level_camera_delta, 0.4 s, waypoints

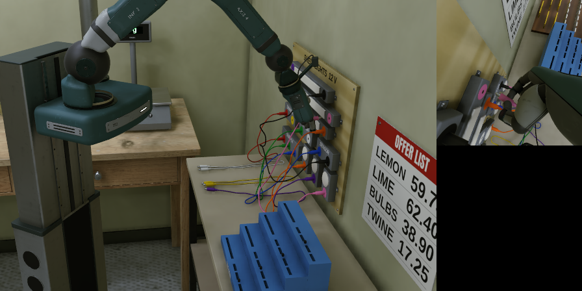R 292 530 1383, 43 63 64, 13 66 -74, 0, tips 19 36 106, 19 56 107, 6 45 62. Base. Camera 854, 1 41 91, 100 -2 0

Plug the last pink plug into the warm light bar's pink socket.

R509502502500500499500t503522485i505478483m500499501
